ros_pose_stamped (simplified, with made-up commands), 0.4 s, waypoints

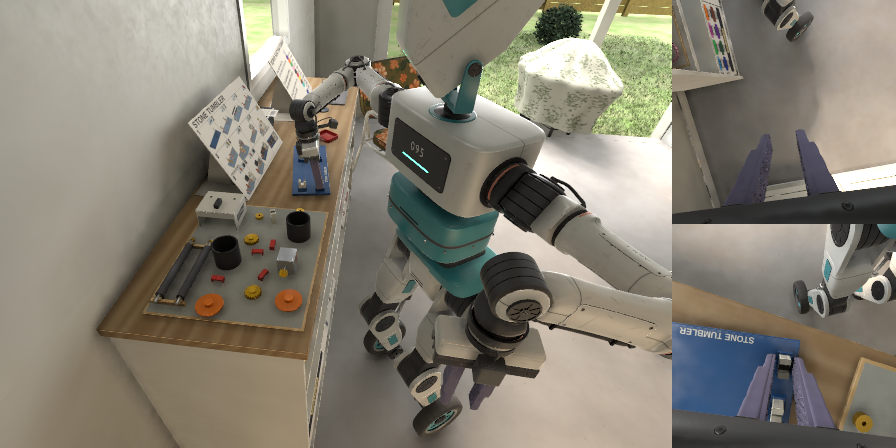R 216 -388 45, -18 7 -98, 37 93 0, 23. L 339 430 177, 0 0 -100, -82 57 0, 32. Base. Camera 643 587 750, -35 -68 -64, -90 44 2
right_pose: {position: {x: 0.2159, y: -0.3876, z: 0.0448}, orientation: {x: -0.190, y: -0.977, z: -0.017, w: 0.095}}
right_gripper: {position: 0.0233}
left_pose: {position: {x: 0.3391, y: 0.4297, z: 0.1773}, orientation: {x: 0.461, y: -0.887, z: -0.001, w: 0.001}}
left_gripper: {position: 0.0324}
base: {forward: 0.0000, left: 0.0000, turn_left: 0.000}

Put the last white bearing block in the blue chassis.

right_pose: {position: {x: 0.2225, y: -0.3841, z: 0.0871}, orientation: {x: -0.183, y: -0.979, z: -0.018, w: 0.093}}
left_pose: {position: {x: 0.3391, y: 0.4298, z: 0.1773}, orientation: {x: 0.461, y: -0.887, z: -0.001, w: 0.001}}
base: {forward: -0.0001, left: 0.0000, turn_left: 0.000}
